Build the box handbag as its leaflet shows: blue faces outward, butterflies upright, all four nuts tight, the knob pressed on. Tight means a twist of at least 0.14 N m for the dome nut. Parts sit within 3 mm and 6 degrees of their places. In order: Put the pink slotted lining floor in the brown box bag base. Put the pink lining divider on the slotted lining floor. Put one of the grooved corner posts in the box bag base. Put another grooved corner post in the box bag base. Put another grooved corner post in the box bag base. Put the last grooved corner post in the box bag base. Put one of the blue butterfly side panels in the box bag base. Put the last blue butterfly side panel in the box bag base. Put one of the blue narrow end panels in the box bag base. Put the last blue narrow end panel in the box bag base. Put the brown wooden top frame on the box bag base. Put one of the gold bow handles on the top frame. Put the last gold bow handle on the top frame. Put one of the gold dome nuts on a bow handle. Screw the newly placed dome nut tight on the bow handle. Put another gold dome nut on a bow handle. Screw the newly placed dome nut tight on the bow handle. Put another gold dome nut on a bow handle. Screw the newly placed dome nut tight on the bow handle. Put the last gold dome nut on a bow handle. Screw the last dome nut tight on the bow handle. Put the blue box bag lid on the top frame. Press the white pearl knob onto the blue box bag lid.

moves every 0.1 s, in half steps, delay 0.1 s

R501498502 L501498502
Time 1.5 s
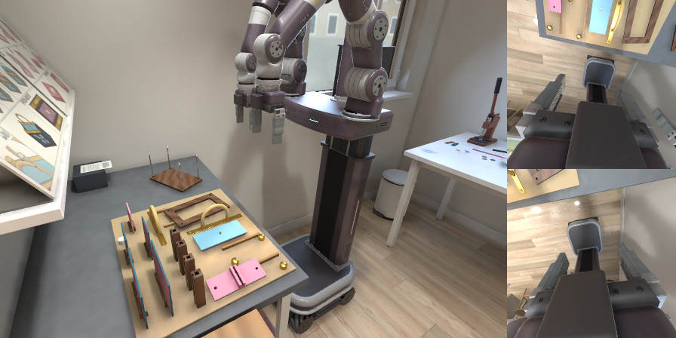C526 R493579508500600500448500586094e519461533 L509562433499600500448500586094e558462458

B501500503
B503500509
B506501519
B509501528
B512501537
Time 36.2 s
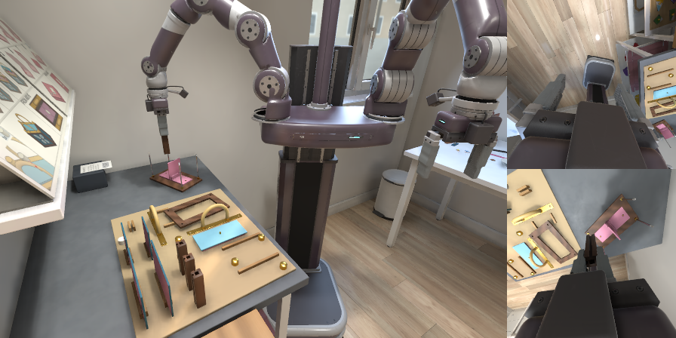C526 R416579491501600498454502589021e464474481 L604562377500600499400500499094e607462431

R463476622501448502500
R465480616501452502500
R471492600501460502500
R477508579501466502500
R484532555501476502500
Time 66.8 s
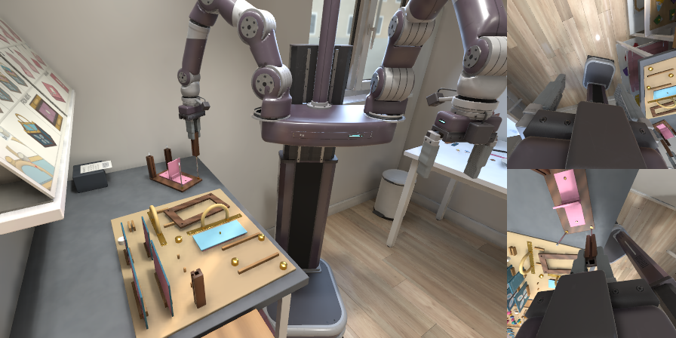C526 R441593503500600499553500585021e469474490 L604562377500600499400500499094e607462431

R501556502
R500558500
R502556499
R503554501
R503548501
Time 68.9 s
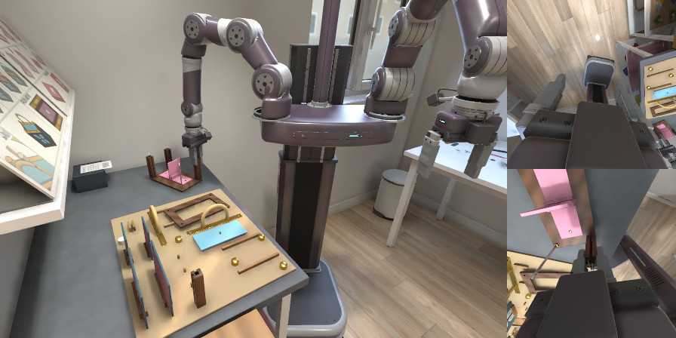C526 R442619503500600500553500585021e457493496 L604562377500600499400500499094e607462431

R500498500
hold
hold
hold
R503498501502502499513
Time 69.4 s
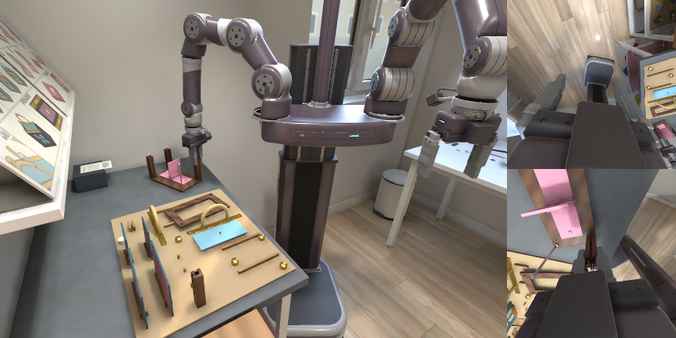C526 R442619503500600500553500585021e457493496 L604562377500600499400500499094e607462431

hold
R502498499501500502500
hold
R501484502
R501458502
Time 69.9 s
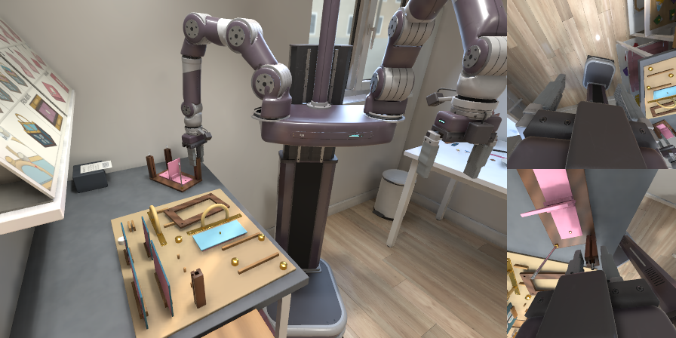C526 R441618503500600501554500584034e457492496 L604562377500600499400500499094e607462431

R503436493500498500500
R506428481500496500500
R511438463499492498500
R513458445499488498500
R516476421500484500500
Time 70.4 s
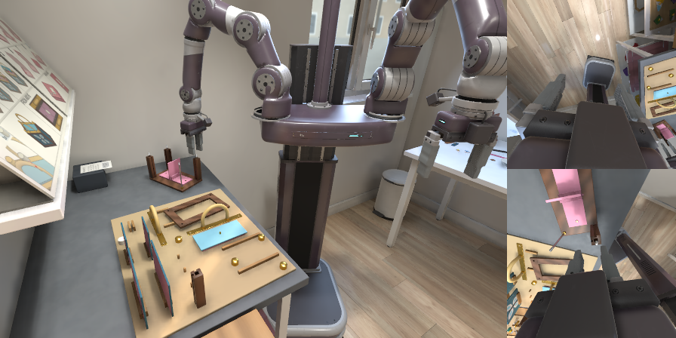C526 R443602496500600501549499587034e464479487 L604562377500600499400500499094e607462431

R521488396500478500500
R524494379500472500500
R528498372499472498500
R530498373497472499503
R530498373497472499500
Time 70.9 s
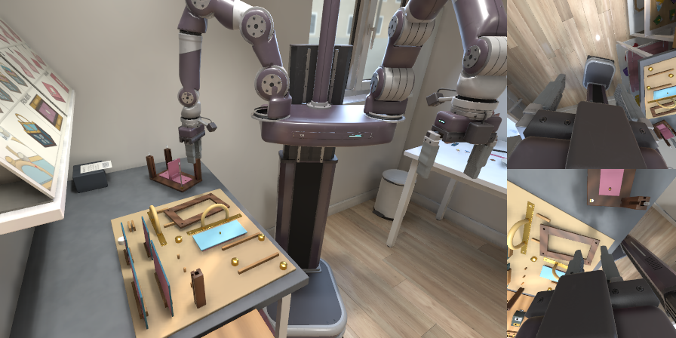C526 R449601465499600502527499596037e466475465 L604562377500600499400500499094e607462431

R530498373497472499500
R528498372497472499500
R530498373497472499500
R530498373497472499500
R528498372497472499500
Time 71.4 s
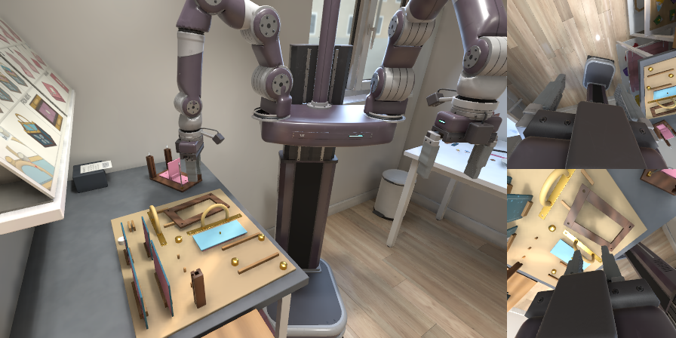C526 R455600432499600502502498600037e473475442 L604562377500600499400500499094e607462431

R528498372496470498500
R528498372496470498500
R528498374497472499500
R528496374497472499500
R527496373499472498500
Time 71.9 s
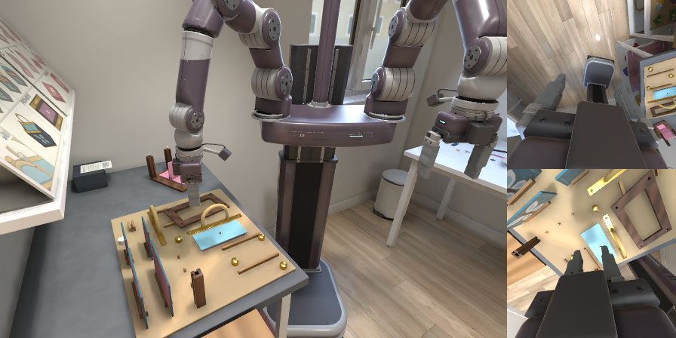C526 R462600398499600501476498597037e481479423 L604562377500600499400500499094e607462431

R527498373499472498503
R526498375497472499500
R525500381497474499500
R523504392497476499500
R519518412497480499500
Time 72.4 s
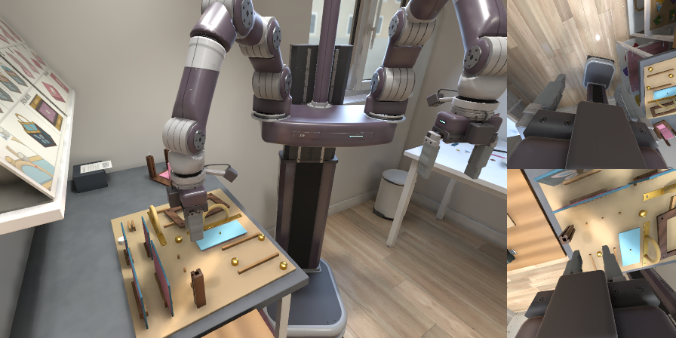C526 R468600366499600502453498588040e488489407 L604562377500600499400500499094e607462432

R515536434497484499500
R511548459497490499500
R505550479
R503540493497498499500
R502520499
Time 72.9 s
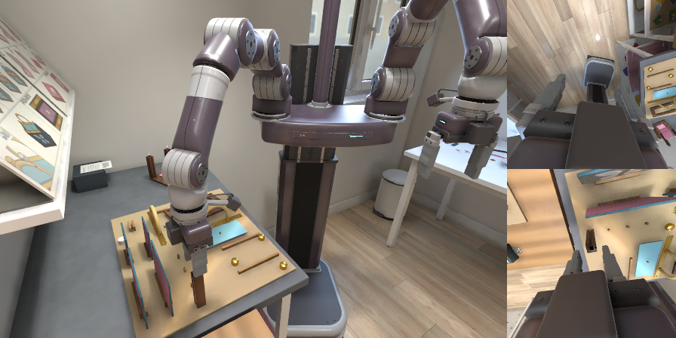C526 R471611356500600501446499584040e488502400 L604562377500600499400500499094e607462432

R501504502
hold
hold
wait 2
R501498504
hold
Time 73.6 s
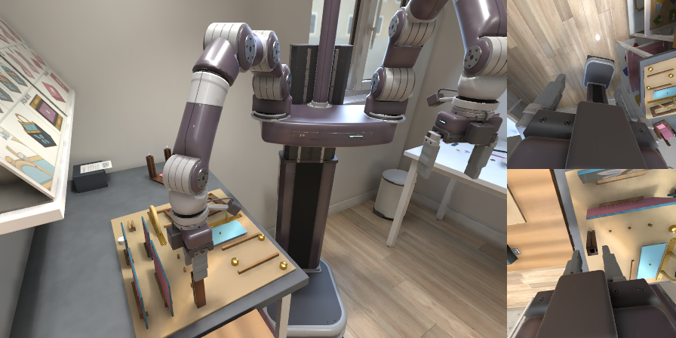C526 R471612356500600500446500584040e488503400 L604562377500600500400500499094e607462432

hold
R501496502
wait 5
R501520502500502500500
R501542502502506499500
R501544502
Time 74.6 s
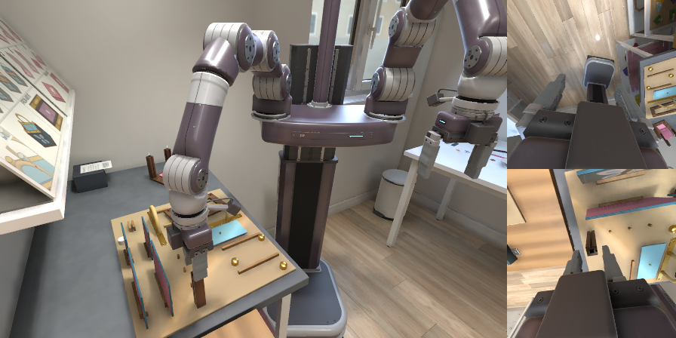C526 R471615356500600500447500585040e487506399 L604562377500600499400500499094e607462432

R501530502
R501514502
hold
hold
R502498503498500501460
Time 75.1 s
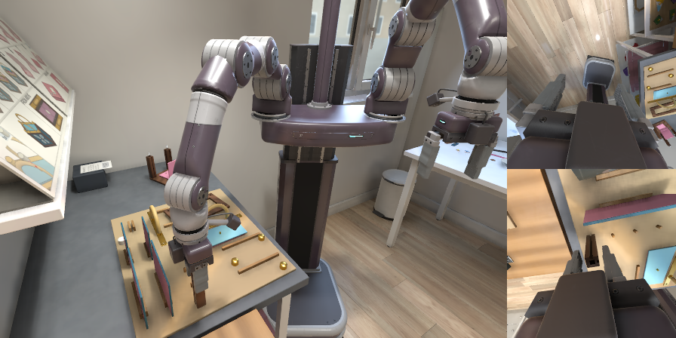C526 R471621356500600501448499586040e487510398 L604562377500600499400500499094e607462432

hold
hold
hold
hold
hold
R499468503
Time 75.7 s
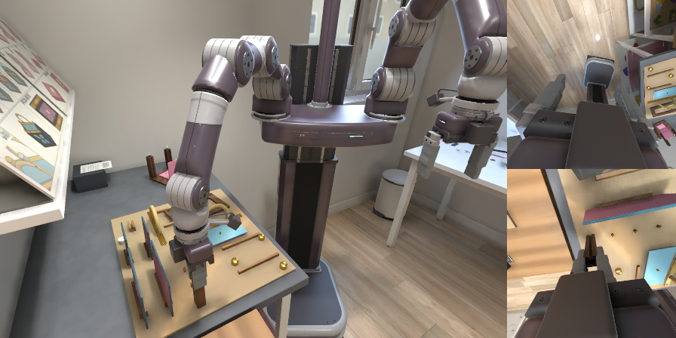C526 R471621356500600500448500586021e487510398 L604562377500600499400500499094e607462432

R499436503
R498416511502502499500
R495412525502506499500
R488424547499512498500
R479442568499516498500
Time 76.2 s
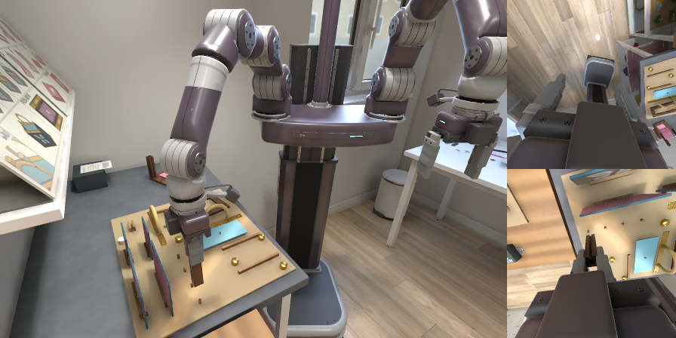C526 R469602361500600500452501588021e488493405 L604562377500600500400500499094e607462432

R471458595502522499500
R464466614502528499500
R462470625502532499500
R462472628503532501500
R461472631503532501500
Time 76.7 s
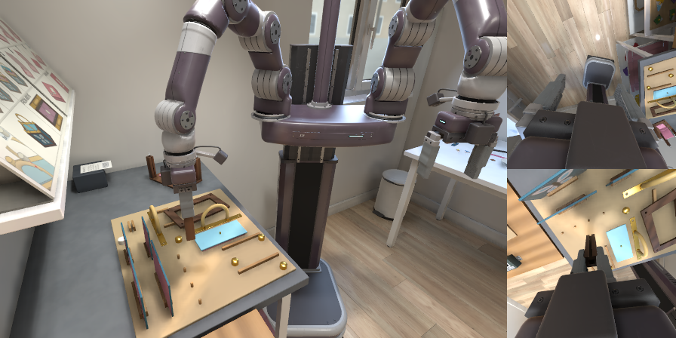C526 R459593390501600499475501597021e482477423 L604562377500600500400500499094e607462432

R462472628503532501500
R462472628503532501500
R462472628503532501500
R462472628503532501500
R462472628503532501500
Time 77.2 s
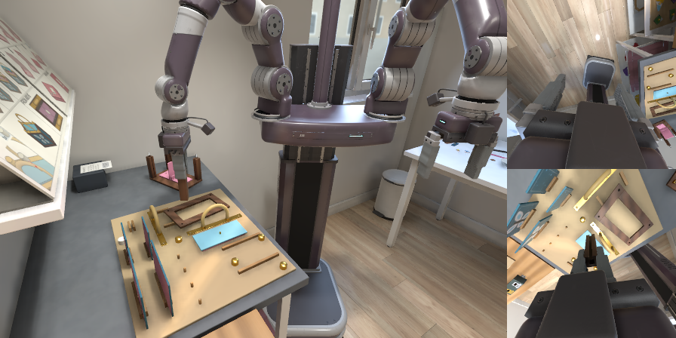C526 R449585423501600498504501600021e479468444 L604562377500600500400500499094e607462431

R460472629503530501500
R460472629503530501500
R462470628503532501500
R462472628503532501500
R460472626503532501500
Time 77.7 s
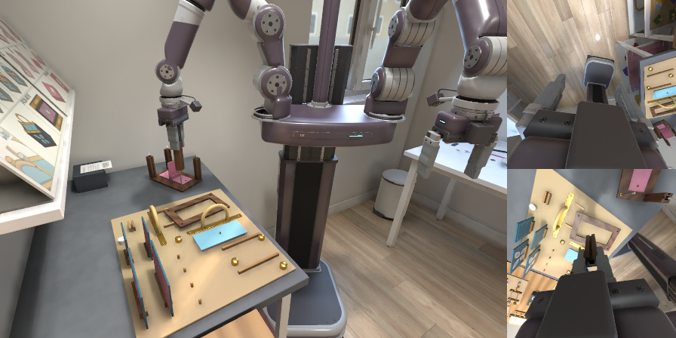C526 R438578456500600498532502595021e478464463 L604562377500600500400500499094e607462431

R464476621503530501500
R469488604503526501500
R475506585503520501500
R481530561503514501500
R488548540503510501500
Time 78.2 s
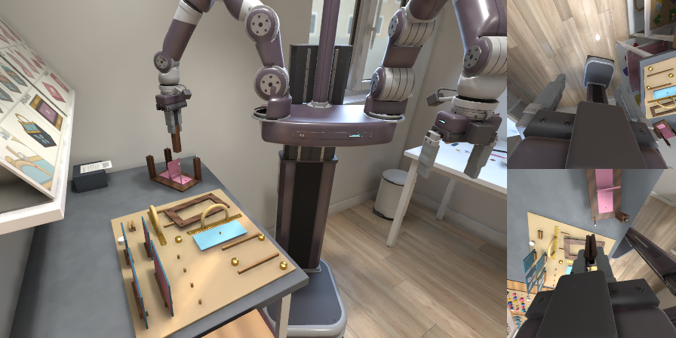C526 R430578480500600498551501586021e473466474 L604562377500600499400500499094e607462431

R494550519
R499542506
R503524501
hold
hold
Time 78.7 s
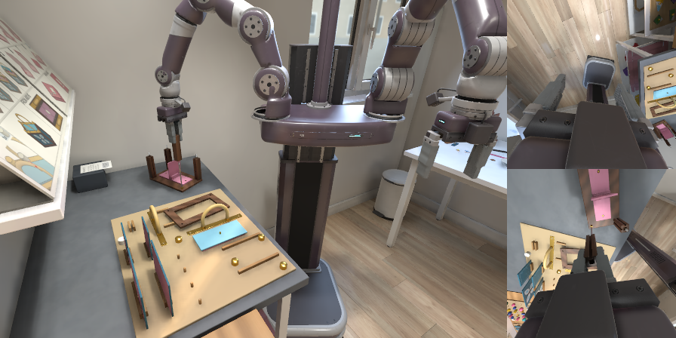C526 R429587483500600500553500585021e467471476 L604562377500600499400500499094e607462431

hold
hold
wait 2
R504502502
R504506502502500499500
R503512501
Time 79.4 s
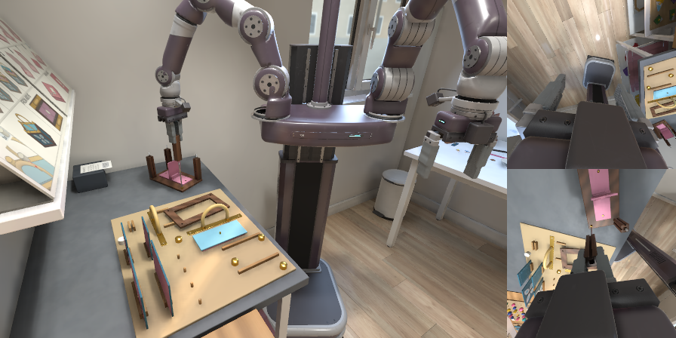C526 R429588483500600500553500585021e467472476 L604562377500600499400500499094e607462431

R502518499
R503530501
R503542501
R501550502
R501556502
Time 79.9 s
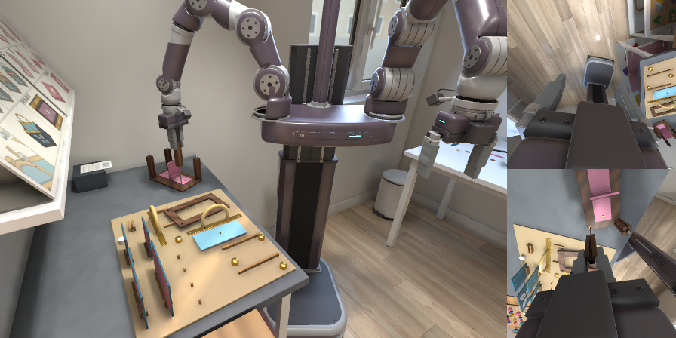C526 R429596483501600500553499585021e461478477 L604562377500600499400500499094e607462431

R503556501
R502556499
R502554499
R503550501
R503536501
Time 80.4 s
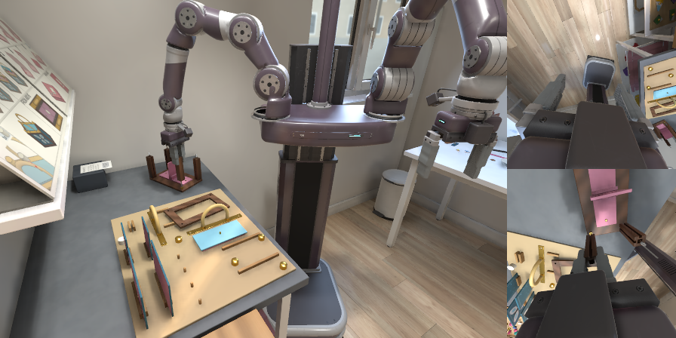C526 R429612483501600500553499585021e453490478 L604562377500600499400500499094e607462431

R503520501
R501506502
R503500501
hold
hold
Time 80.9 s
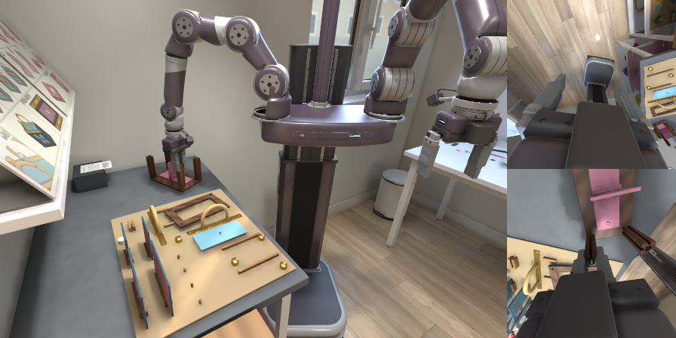C526 R429616483501600500553499585021e452492479 L604562377500600499400500499094e607462431

hold
R500502500
R500508500499502503500
R501510502
R503508501
R501508502
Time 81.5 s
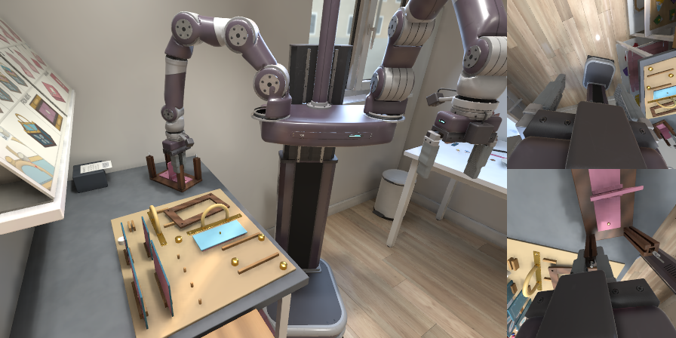C526 R429618483500600500554500584021e451494479 L604562377500600499400500499094e607462431

R501508502
hold
R503498501
hold
hold
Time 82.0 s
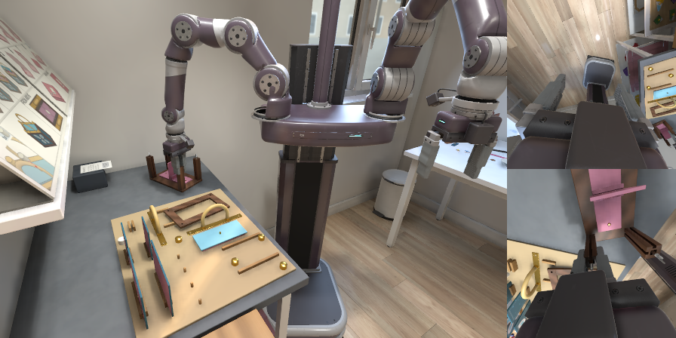C526 R429619483500600500554500584021e451495479 L604562377500600499400500499094e607462431

hold
hold
hold
R500498500500500500513
hold
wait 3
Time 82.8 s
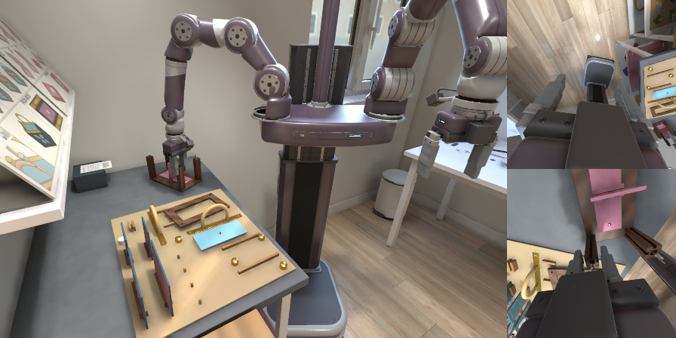C526 R429619483500600500554500584034e451495479 L604562377500600499400500499094e607462431

R503480501
R503454501
R504434492
R506428481
R507438461499504498500
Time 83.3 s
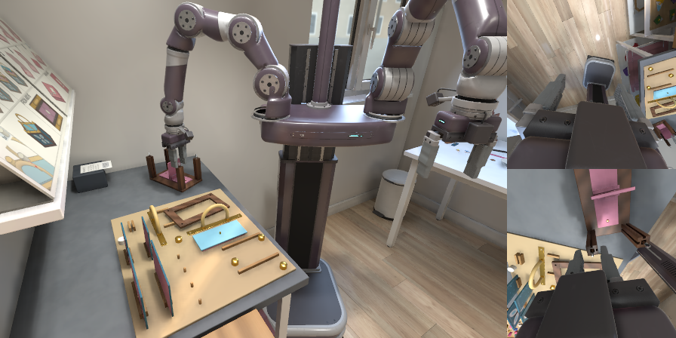C526 R429607481499600500554500584034e457485477 L604562377500600499400500499094e607462431

R511458439499506498500
R516478414499508498500
R521490389499512498497
R523496375499514498500
R526496371497514499500
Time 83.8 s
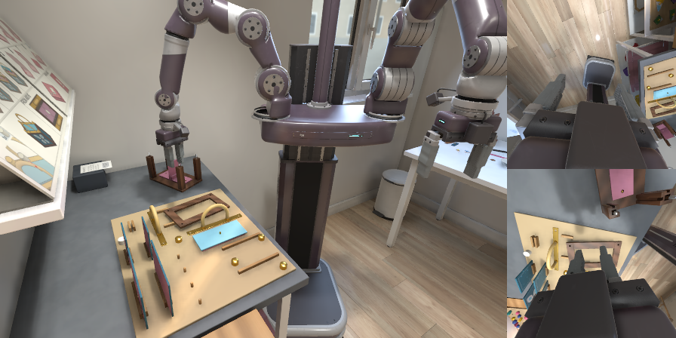C526 R433601457500600501561499579031e461479460 L604562377500600499400500499094e607462431

R526496371497514499500
R524496372497512499500
R526496371497512499500
R525496369497514499500
R525496369497514499500
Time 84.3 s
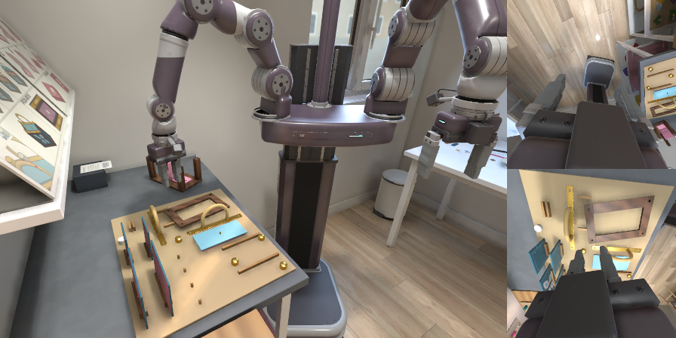C526 R439600422500600501571499571031e467480439 L604562377500600499400500499094e607462431

R524496372497514499500
R524496372497514499500
R524496372498512501497
R524496372498512501500
R524496372497514499500
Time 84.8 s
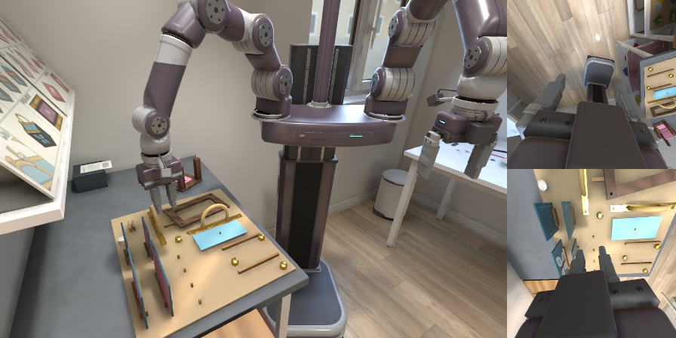C526 R445600388500600502579499562028e473487420 L604562377500600499400500499094e607462432

R523500378497514499500
R521506389497512499500
R517518411497510499500
R512536436
R508548458498504501500
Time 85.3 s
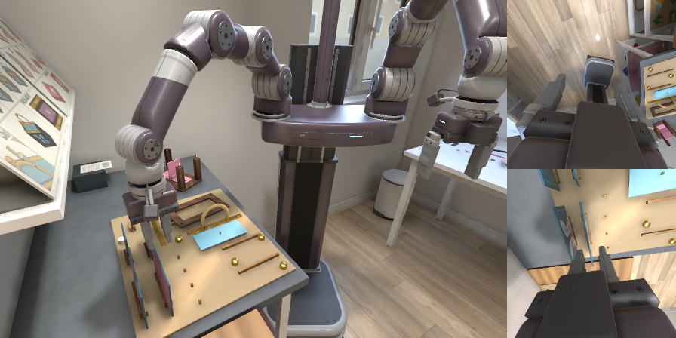C526 R450604362501600501584498554028e477500406 L604562377500600499400500499094e607462432

R505552479
R503538493
R502516499
R501502502
hold
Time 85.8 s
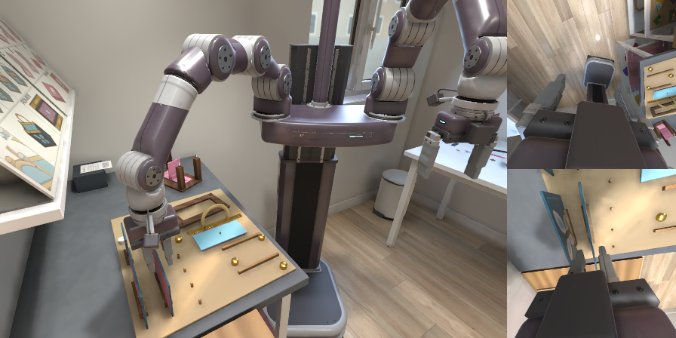C526 R450612359500600501585499553028e476508403 L604562377500600499400500499094e607462432

hold
hold
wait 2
R501520502497502499500
R500542500
R500542500
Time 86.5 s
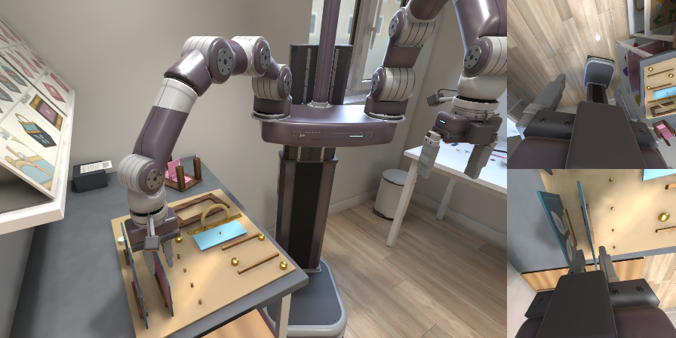C526 R450617359501600500585499552028e476511403 L604562377500600499400500499094e607462432

R500530500
R501514502
R501502502
hold
R501498502498500501472
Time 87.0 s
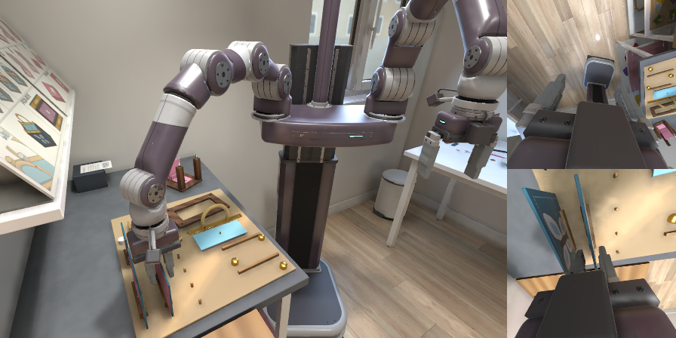C526 R450621359501600500585499552028e475515402 L604562377500600499400500499094e607462432

R501498502
hold
hold
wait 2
R501468502
R502436503
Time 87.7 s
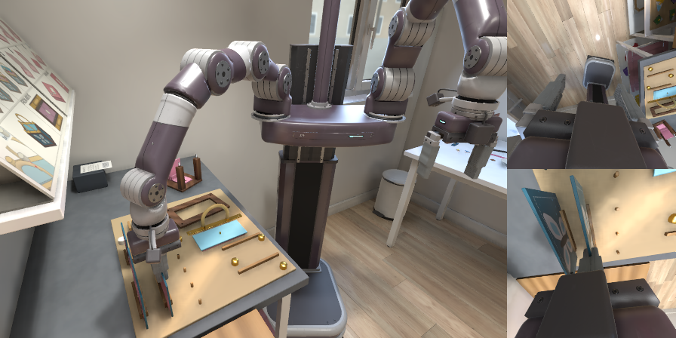C526 R450621359501600499585500552003e475513402 L604562377500600499400500499094e607462432

R501404509
R500386517501498502500
R496386537503496501500
R495398557503496498500
R492420581503494498500
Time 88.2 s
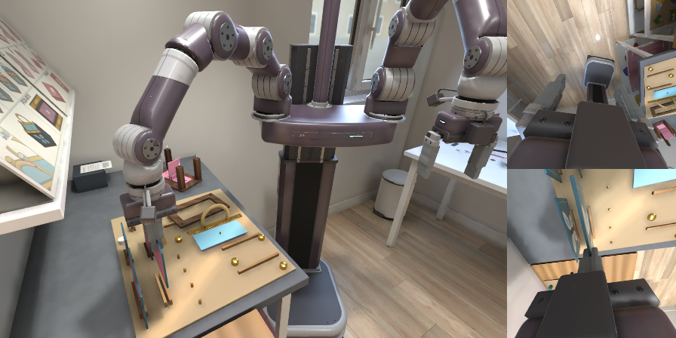C526 R449595364500600499584501554003e478491411 L604562377500600500400500499094e607462432

R490440602503492501500
R486462618503490501500
R486476628502490499500
R485486631502488499500
R485488631503488501500
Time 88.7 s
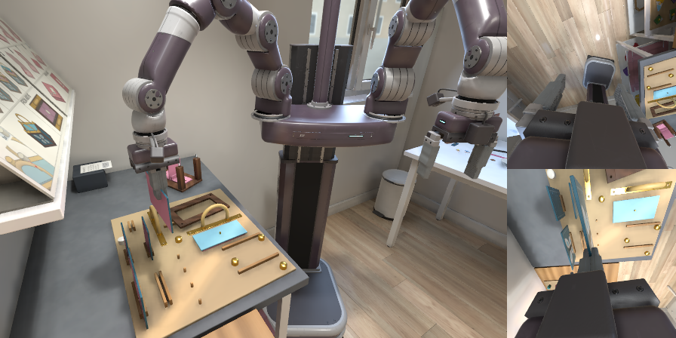C526 R445583392500600499580500560003e478474430 L604562377500600500400500499094e607462432

R485490631503490501500
R485490631503490501500
R485490634503488501500
R485488634502488499500
R487488633502490499500
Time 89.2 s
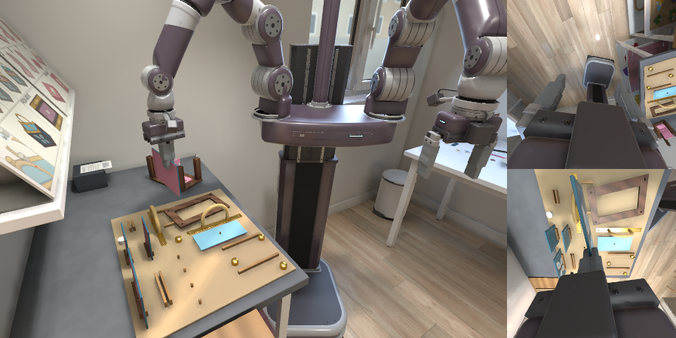C526 R440581426500600499573501569003e477467449 L604562377500600500400500499094e607462431

R485490631503490501500
R484490632503488501500
R484490632503488501500
R484490632503490501500
R484490632503490501500
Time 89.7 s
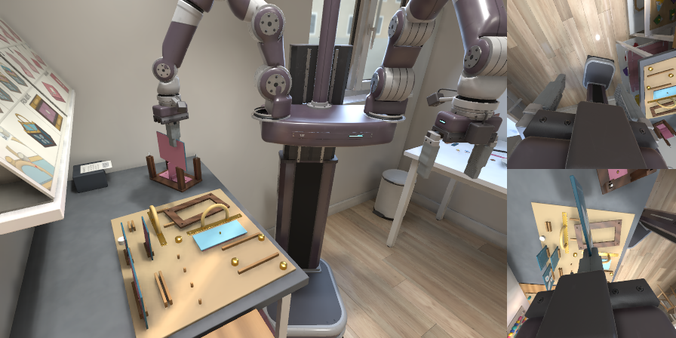C526 R436579460500600498566501575003e477465466 L604562377500600500400500499094e607462431

R484488632503488501500
R485488631503488501500
R486490628504490499500
R485494624504490499500
R487504606503490501500
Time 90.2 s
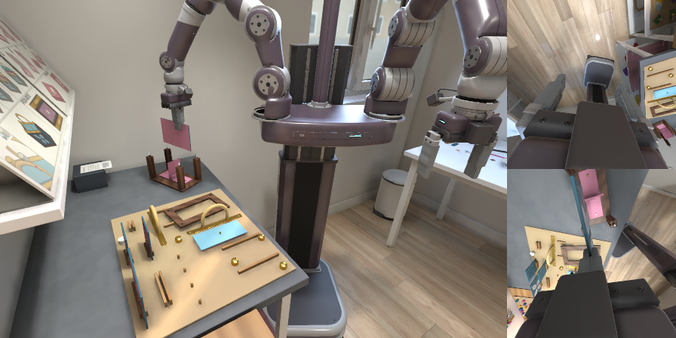C526 R431576494500600499558501582003e474467482 L604562377500600499400500499094e607462431

R492518583503492501500
R493540558
R496554537500498500500
R499552520500498500500
R500540507
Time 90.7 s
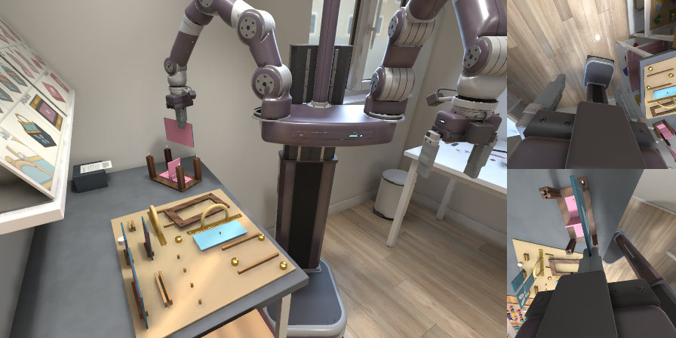C526 R428586511501600499554501584003e468475492 L604562377500600499400500499094e607462431

R503522501
hold
hold
hold
hold
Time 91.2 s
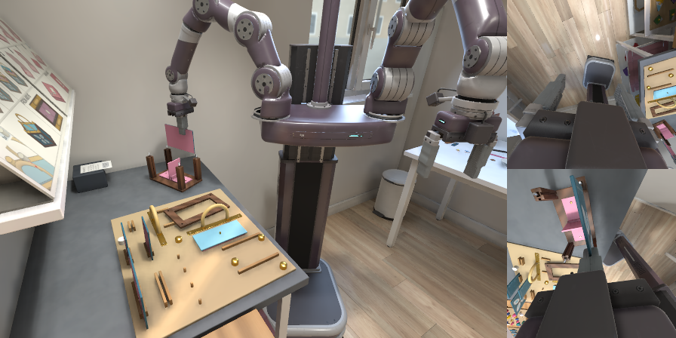C526 R429590511501600499553500585003e466477492 L604562377500600499400500499094e607462431

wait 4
R504498499
hold
hold
hold
R502500499
R502504496
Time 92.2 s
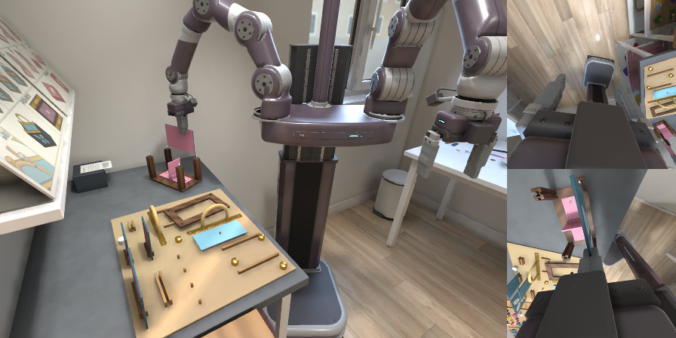C526 R429590511501600499553500585003e466477492 L604562377500600499400500499094e607462431

R502508496
R503508498
R502508499
R503510501
R503510501
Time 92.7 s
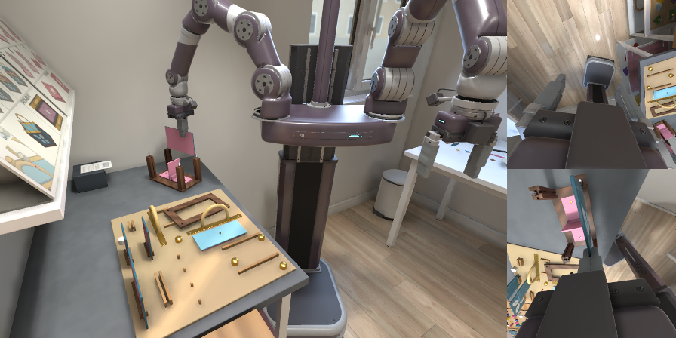C526 R429593511501600499553500585003e465479493 L604562377500600499400500499094e607462431

R503510501
R502510499
R502508499
R503506501
hold
